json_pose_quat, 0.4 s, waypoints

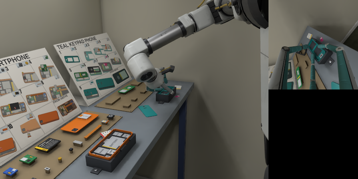R 261 -695 55, -23 -82 -52, 13 51 -85, 38, tips 0 -25 200, 23 13 199, -22 11 201. Base. Camera 204 380 431, 17 -93 -33, -99 -17 -4
{"arm": {"position": [0.261, -0.695, 0.055], "rotation": [0.071, -0.114, -0.865, 0.483], "gripper": 0.038, "thumb": [0.000, -0.025, 0.200], "index": [0.023, 0.013, 0.199], "middle": [-0.022, 0.011, 0.201]}, "base": [0.000, 0.000, 0.000]}

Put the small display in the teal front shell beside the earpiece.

{"arm": {"position": [0.257, -0.694, 0.065], "rotation": [0.072, -0.113, -0.866, 0.482], "gripper": 0.039, "thumb": [0.000, -0.026, 0.200], "index": [0.022, 0.013, 0.200], "middle": [-0.024, 0.012, 0.201]}}
